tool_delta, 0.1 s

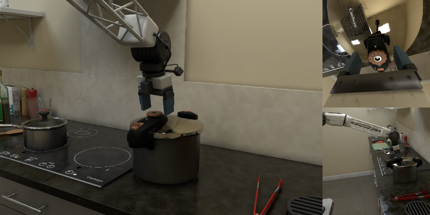R -10 186 906, 10 98 14, 78 1 -63, 82. Camera 421, 0 20 98, 100 -2 0

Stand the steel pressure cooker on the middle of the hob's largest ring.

R501500520499498500500
